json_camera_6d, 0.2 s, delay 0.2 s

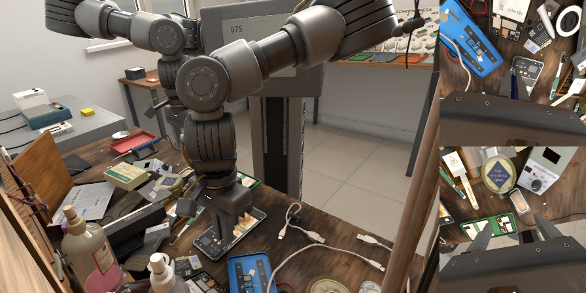R -81 5 724, 11 88 47, -68 -27 68, 88. L 9 168 501, 11 88 46, -71 -25 66, 8. Base. Camera 425, -11 -88 -47
{"right": {"position": [-0.081, 0.005, 0.724], "rotation": [-0.722, 0.395, -0.568, -0.683, -0.271, 0.679], "gripper": 0.088}, "left": {"position": [0.009, 0.168, 0.501], "rotation": [-0.697, 0.397, -0.598, -0.709, -0.254, 0.658], "gripper": 0.008}, "base": [0.000, 0.000, 0.000]}

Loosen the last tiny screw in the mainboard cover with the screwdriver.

{"right": {"position": [-0.082, 0.006, 0.723], "rotation": [-0.722, 0.395, -0.568, -0.683, -0.272, 0.678], "gripper": 0.088}, "left": {"position": [0.010, 0.171, 0.502], "rotation": [0.220, 0.431, -0.875, -0.969, 0.203, -0.143], "gripper": 0.000}, "base": [0.000, 0.000, 0.000]}
